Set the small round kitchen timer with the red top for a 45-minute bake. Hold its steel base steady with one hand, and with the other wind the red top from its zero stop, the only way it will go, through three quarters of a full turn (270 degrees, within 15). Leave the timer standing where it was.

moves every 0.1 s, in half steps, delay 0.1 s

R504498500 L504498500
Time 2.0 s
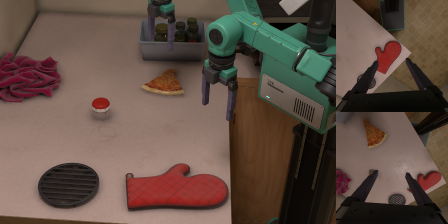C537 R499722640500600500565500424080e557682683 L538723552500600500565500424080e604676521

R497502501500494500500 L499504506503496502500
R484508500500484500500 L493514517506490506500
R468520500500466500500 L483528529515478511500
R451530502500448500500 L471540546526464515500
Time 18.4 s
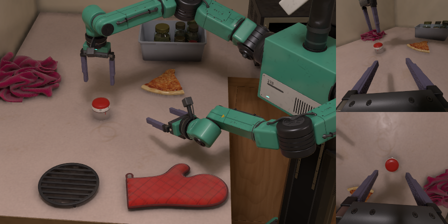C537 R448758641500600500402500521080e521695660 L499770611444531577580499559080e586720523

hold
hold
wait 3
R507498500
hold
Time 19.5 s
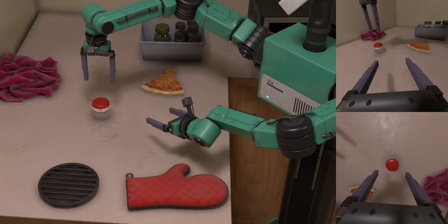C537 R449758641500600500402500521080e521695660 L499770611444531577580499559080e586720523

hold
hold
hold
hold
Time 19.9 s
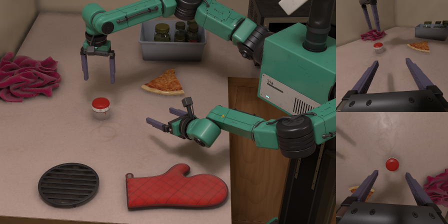C537 R449758641500600500402500521080e521695660 L499770611444531577580499559080e586720523

hold
hold
hold
hold
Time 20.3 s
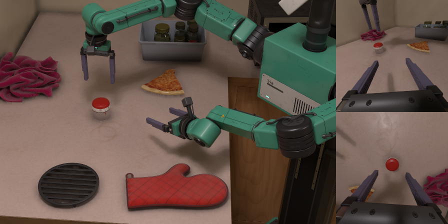C537 R449758641500600500402500521080e521695660 L499770611444531577580499559080e586720523

hold
hold
hold
hold
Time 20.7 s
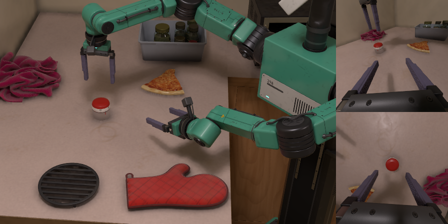C537 R449758641500600500402500521080e521695660 L499770611444531577580499559080e586720523

done
